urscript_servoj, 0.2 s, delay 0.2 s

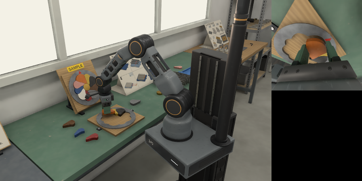R joints 67 34 104 0 42 -51, 235 -420 53, -1 1 -100, -27 -96 0, 53. Torso joints 514. Base. Camera 753 708 755, -49 -76 -43, -84 55 -2
servoj([1.1754, 0.5953, 1.8149, -0.0056, 0.7400, -0.8986])
rq_move(111)
set_torso([0.514])
set_base([0.000, 0.000, 0.0000])

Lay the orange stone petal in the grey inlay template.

servoj([1.1751, 0.6134, 1.8032, -0.0068, 0.7416, -0.8905])
rq_move(164)
set_base([0.000, 0.000, -0.0002])
